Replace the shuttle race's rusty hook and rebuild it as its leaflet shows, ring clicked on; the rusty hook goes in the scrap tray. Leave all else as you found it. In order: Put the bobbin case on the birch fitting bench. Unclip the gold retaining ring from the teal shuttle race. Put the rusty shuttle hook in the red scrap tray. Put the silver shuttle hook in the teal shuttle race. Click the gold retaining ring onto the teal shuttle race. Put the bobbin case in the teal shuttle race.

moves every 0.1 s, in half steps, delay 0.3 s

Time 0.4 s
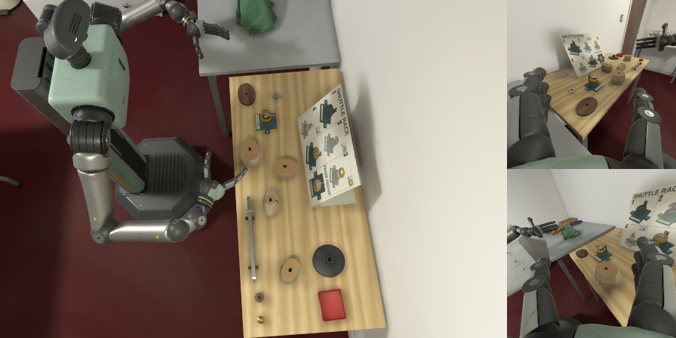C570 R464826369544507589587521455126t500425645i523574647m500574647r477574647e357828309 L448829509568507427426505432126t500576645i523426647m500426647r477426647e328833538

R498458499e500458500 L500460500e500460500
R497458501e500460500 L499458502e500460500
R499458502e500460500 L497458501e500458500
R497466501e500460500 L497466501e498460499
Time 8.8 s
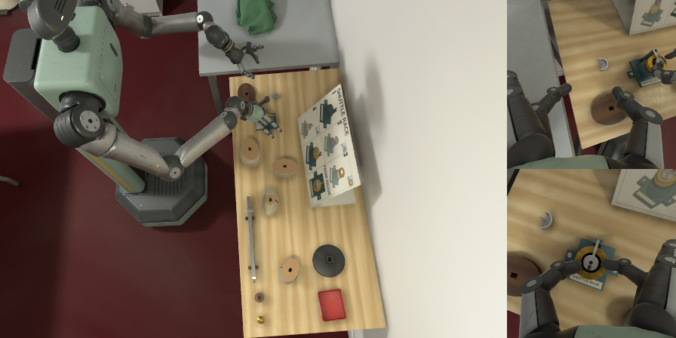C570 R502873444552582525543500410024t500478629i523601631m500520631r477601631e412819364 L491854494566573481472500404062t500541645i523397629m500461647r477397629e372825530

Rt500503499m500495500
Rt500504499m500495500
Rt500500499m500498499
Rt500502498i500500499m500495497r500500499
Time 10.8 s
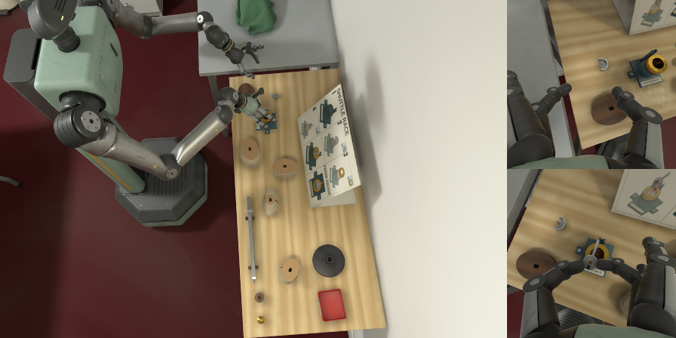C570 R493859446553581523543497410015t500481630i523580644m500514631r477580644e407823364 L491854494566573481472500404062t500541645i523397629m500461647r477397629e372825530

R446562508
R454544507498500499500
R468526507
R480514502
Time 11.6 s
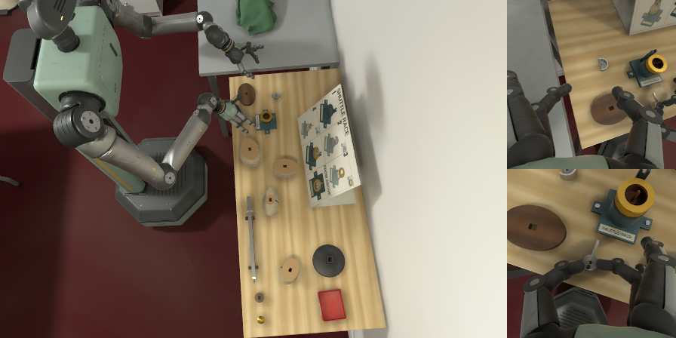C570 R474880449554582519543493410015t500481630i523579644m500514631r477579644e405823356 L491854494566573481472500404062t500541645i523397629m500461647r477397629e372825530

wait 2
R498500499
R498504499
R498506499
R498506499
R498506499
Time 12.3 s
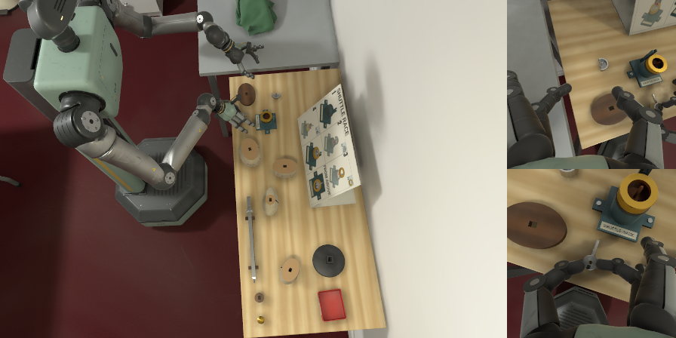C570 R474881450554582519543493410015t500481630i523579644m500514631r477579644e405823357 L491854494566573481472500404062t500541645i523397629m500461647r477397629e372825530

R497506498
R498506496
R499506497
R498504499
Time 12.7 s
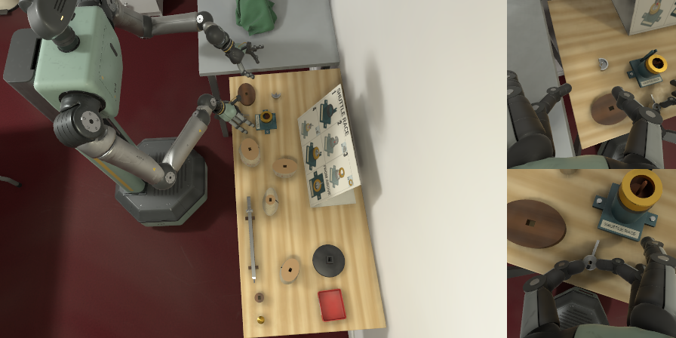C570 R474883450554582519543493410015t500481630i523579644m500514631r477579644e405823357 L491854494566573481472500404062t500541645i523397629m500461647r477397629e372825530

R498498499
hold
hold
hold
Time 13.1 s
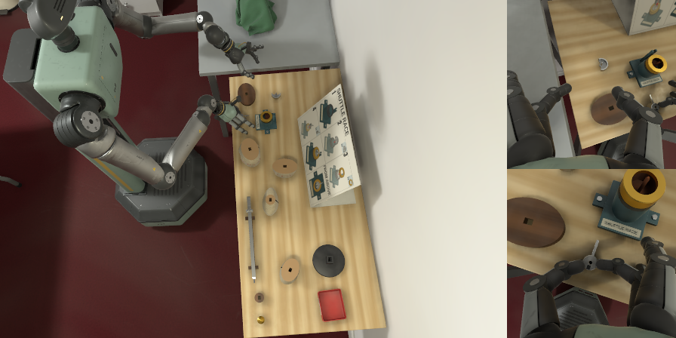C570 R473884450554582520543493410015t500481630i523579644m500514631r477579644e405823357 L491854494566573481472500404062t500541645i523397629m500461647r477397629e372825530

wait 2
Rt500504498m500494497
Rt500501500m500499500
Rt500499500m500501500
hold
Rt500498500m500502500
Rt500497500i500506497m500504500r500506497
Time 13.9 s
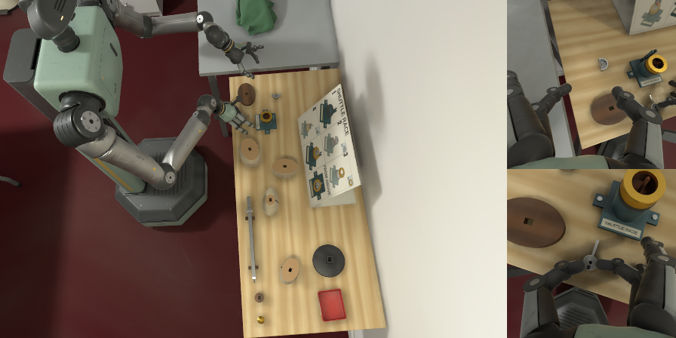C570 R474883450554582519543493410015t500481630i523579644m500514631r477579644e405823357 L491854494566573481472500404062t500541645i523397629m500461647r477397629e372825530

Rt500495500i500513493m500507500r500513493
Rt500493500i500514492m500509500r500514492
Rt500495499i500513491r500513491
Rt500497499i500512491r500512491
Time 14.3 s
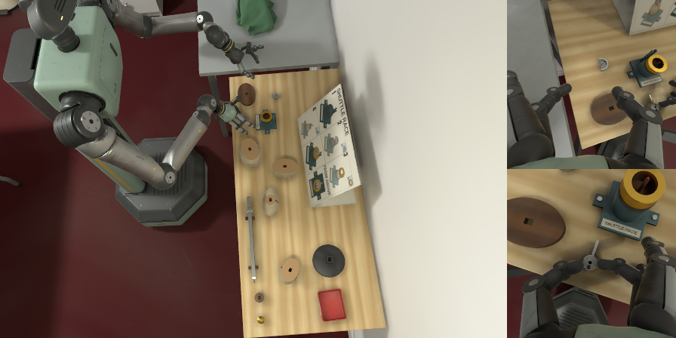C570 R474883450554582519543493410021t500479630i523584642m500517631r477584642e405823357 L491854494566573481472500404062t500541645i523397629m500461647r477397629e372825530

Ri500509493m500501499r500509493
hold
R498494499i500503498r500503498
R498484499
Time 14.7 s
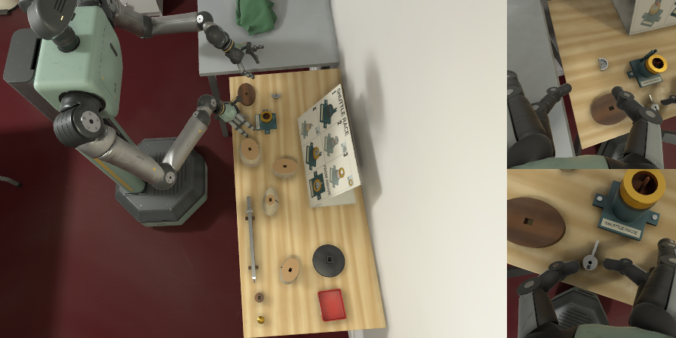C570 R474883450554582519543493410032t500474629i523599632m500524631r477599632e405823357 L491854494566573481472500404062t500541645i523397629m500461647r477397629e372825530

R499470497i500501499r500501499
R500454493499500497500t500501500
R502436489
R507416485502498497500i500503497r500503497
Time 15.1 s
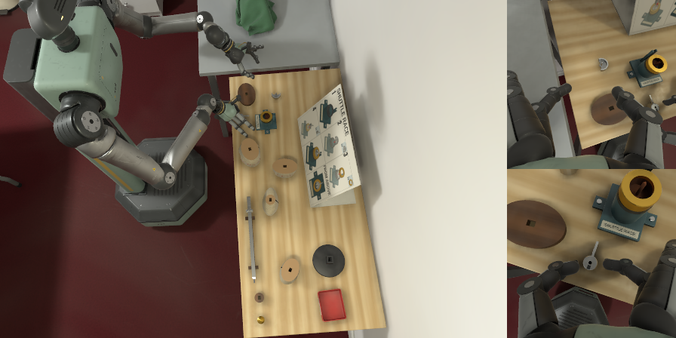C570 R474880450554582519543493410032t500474629i523603629m500524630r477603629e405823357 L491854494566573481472500404062t500541645i523397629m500461647r477397629e372825530

R510404483i500503497r500503497e479512504
R512402477502500497500i500503497r500503497e475516518
R519404469503500495500e465524531 L499498495
R527414455503498495500e459526541 L500498484
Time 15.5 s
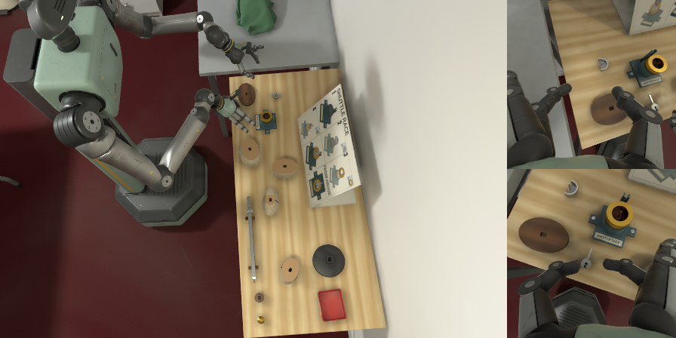C570 R475863447556580521543493410032t500474629i523600632m500524630r477600632e401825356 L491854494566573481472500404062t500541645i523397629m500461647r477397629e372825530

R537428443505498496500i500503498r500503498 L504496465500498500500
R546446427506496494500 L510498441501496503500
R552468417507496492500i500504497r500504497 L514500418501496503500
R556486410509496493500i500502498r500502498e489504531 L517500401501494503500
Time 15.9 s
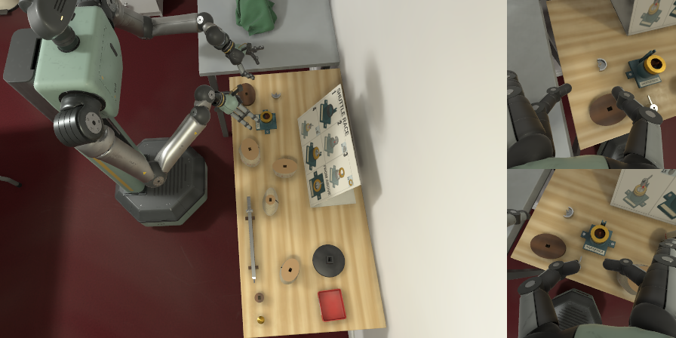C570 R482845438558578524544495410032t500474629i523600632m500524630r477600632e392831364 L491854490566573481472500404062t500541645i523397629m500461647r477397629e373826528

R556498410508496495500e504498521 L517502394502494504500
R556506410506496494500e515494502 L518508392502494504500
R552516417505498496500i500502498r500502498e521494480 L518518396501494503500
R543528428503498499500i500503497r500503497e522492467 L514530406501494503500
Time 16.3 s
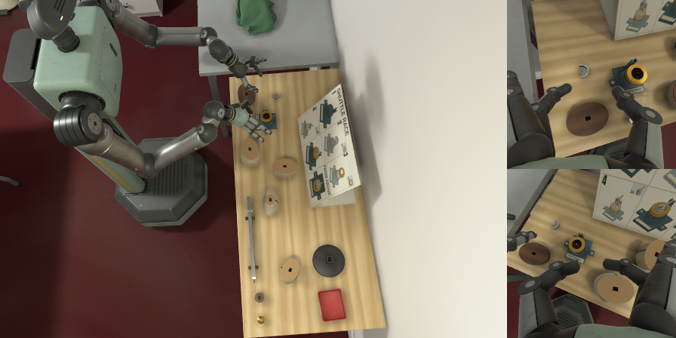C570 R494841420560574531548498412032t500474629i523601630m500524630r477601630e388832373 L495855470564575484476500403062t500541645i523397629m500461647r477397629e381828517

R534536443 L511536423
R523532462 L507532446
R512522479500500500500 L504522465
R503512490 L501512479
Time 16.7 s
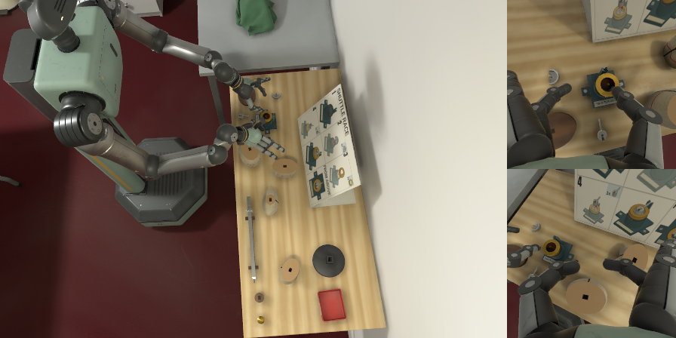C570 R504848404560572534549499413032t500474629i523600631m500524630r477600631e392831367 L499862450563577487480500402062t500541645i523397629m500461647r477397629e391827511

R500506496 L500506488500498500500
R499504497499500502500 L499502495
R501502498 L498500496
hold
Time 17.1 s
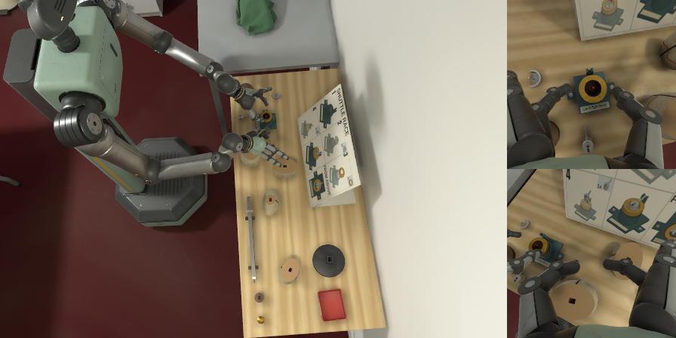C570 R506851401560572534550500413032t500474629i523600631m500524630r477600631e392831364 L500865445563576488481500402062t500541645i523397629m500461647r477397629e394826509

hold
L499498502
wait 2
R497498501
hold
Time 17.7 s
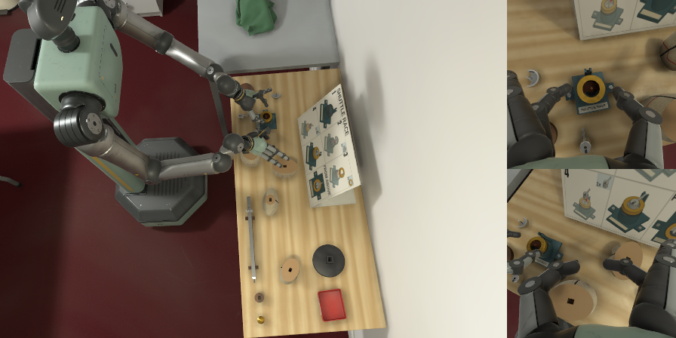C570 R506852401559573534550500413032t500474629i523600631m500524630r477600631e393830364 L500866444563577488481500402062t500541645i523397629m500461647r477397629e394826509

hold
R496498502
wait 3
Rt500497500m500503500 L501510498
Rt500494500m500507500 L504520498e511496502
Rt500493500m500507500 L505528499
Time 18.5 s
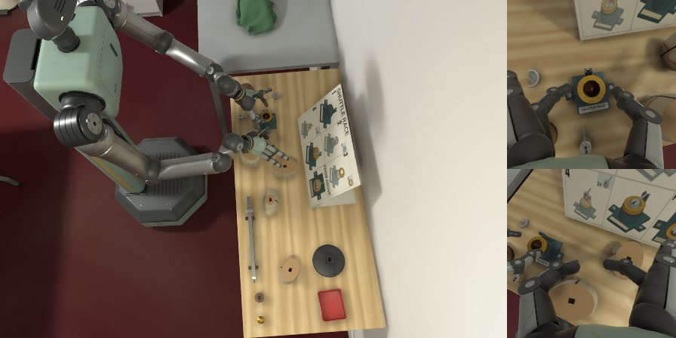C570 R506852401559573534550500413032t500474629i523600631m500524630r477600631e392830365 L500866444563577488481500402062t500541645i523397629m500461647r477397629e394826509

L504532500
L501524498
L498514499
L497508501
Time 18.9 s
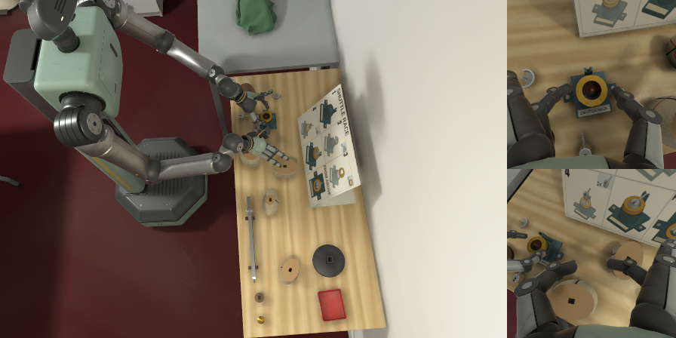C570 R506852401559573534550500413044t500469629i523600631m500530630r477600631e392831365 L502872444563577488481500402062t500541645i523397629m500461647r477397629e396825509

L497504501
hold
hold
hold
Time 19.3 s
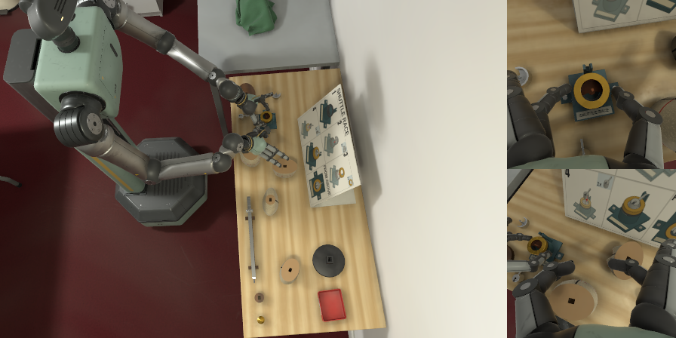C570 R506852401559573534550500413046t500467629i523600631m500531630r477600631e392831365 L502874444563577488481500402062t500541645i523397629m500461647r477397629e396825509

Lt500497500m500503500
Lt500495500m500505500
hold
Lt500495500m500505500
Lt500495500m500505500
Lt500499500m500501500
Lt500488498i500503502m500518496r500503502
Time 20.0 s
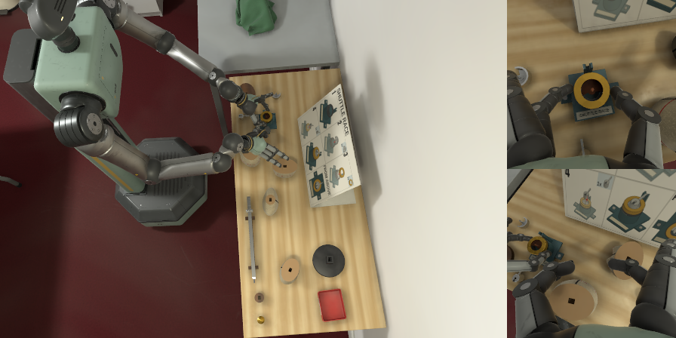C570 R506852401559573534550500413046t500467629i523600631m500531630r477600631e392831365 L502874444563577488481500402054t500537645i523397629m500465647r477397629e396825509

Lt500476493i500505505m500536487r500505505
Lt500466487i500506505m500548477r500506505
Lt500468488i500506505m500545478r500506505
L496500500t500466487i500506505m500547477r500506505
L496496500i500507505r500507505
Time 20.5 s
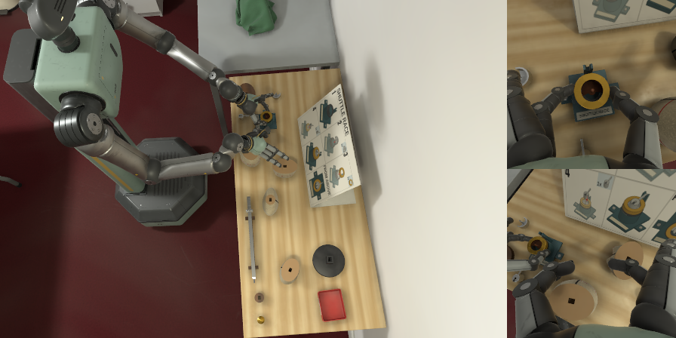C570 R506852401559573534550500413046t500467629i523600631m500531630r477600631e392831365 L502874444563576488481500402046t500533645i523402633m500469646r477402633e396825509

L497492501i500507505r500507505
L497492501
L497492501i500505503r500505503
hold
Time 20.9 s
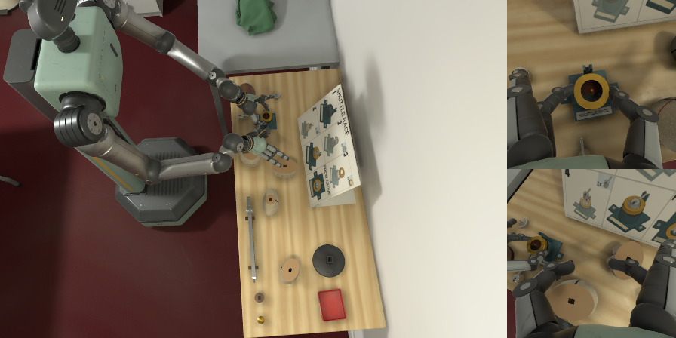C570 R506852401559573534550500413046t500467629i523600631m500531630r477600631e392831365 L502873444563577488481500402046t500533644i523409639m500469646r477409639e396825509

L497494501
Li500504502r500504502
hold
L500496500
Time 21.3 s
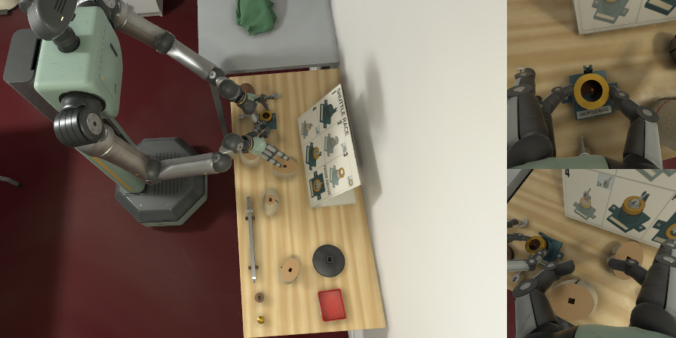C570 R506852401559573534550500413046t500467629i523600631m500531630r477600631e392831365 L502872444563577488481500402046t500533644i523414642m500469646r477414642e396825509

Li500503502r500503502
L498494499
hold
L497496501i500500499r500500499
L497496501
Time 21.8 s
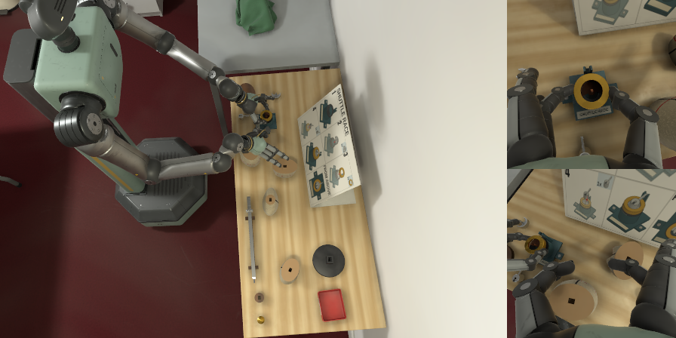C570 R506852401559573534550500413046t500467629i523600631m500531630r477600631e392831365 L502872444563577488481500402046t500533644i523418644m500469646r477418644e396825509

hold
L497496501i500503501r500503501
hold
L499494502
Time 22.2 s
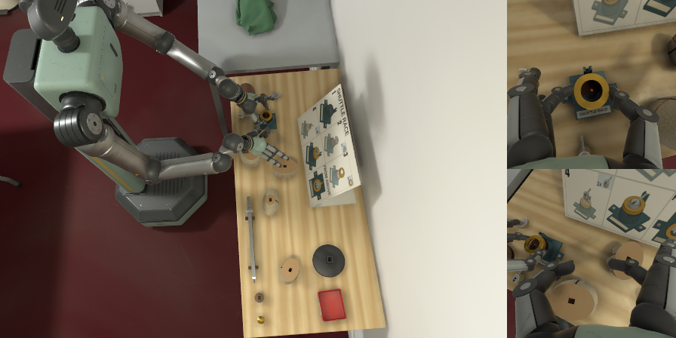C570 R506852401559573534550500413046t500467629i523600631m500531630r477600631e392831365 L502871444563577488481500402046t500533644i523419644m500469646r477419644e396825509

hold
L498494499
L498494499
hold
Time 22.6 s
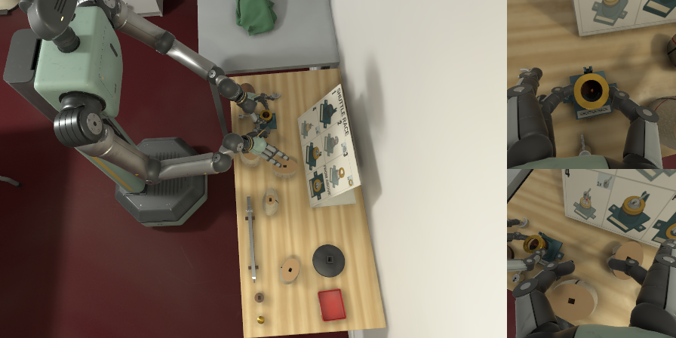C570 R506852401559573534550500413046t500467629i523600631m500531630r477600631e392831365 L502871444563577488481500402046t500533644i523422645m500469646r477422645e396825509

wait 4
L499498502
hold
hold
hold
L497486501
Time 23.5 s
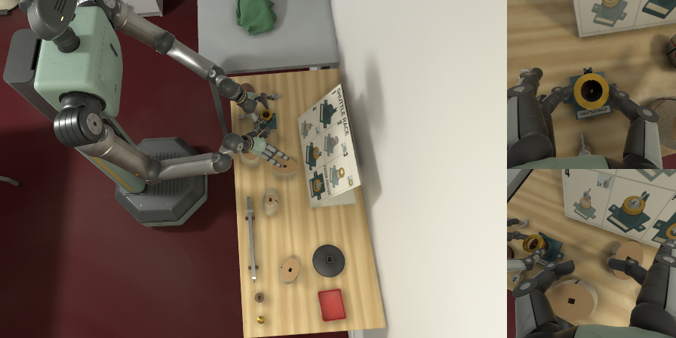C570 R506852401559573534550500413046t500467629i523600631m500531630r477600631e392831365 L502870444563577488481500402046t500533644i523422645m500469646r477422645e396825509

L495474504
L494464517500502500500e496498511
R498498503 L490454536499502497500
R497498512500504500500 L486448559499504497500
R496498523499506502500 L481452578
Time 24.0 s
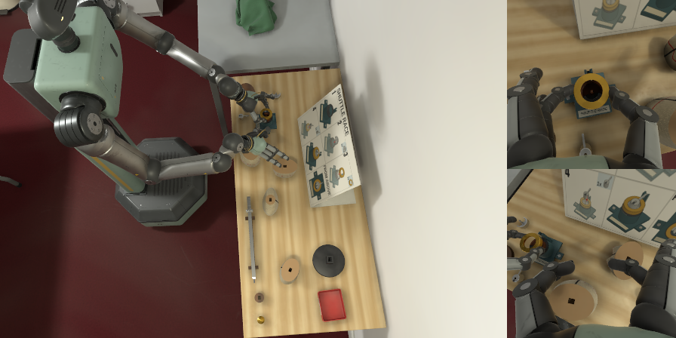C570 R506852401559573534550500413046t500467629i523600631m500531630r477600631e392831365 L501867444563577488481500402046t500533644i523422645m500469646r477422645e395825510

R492498544496512502500 L479462593499504497500e453512523
R490502567495518504500 L477478596498506496500e454506533
R488512586494524506500 L476490602499508497500e457502537
R487520595493530508500 L477496601499508497500e461496542
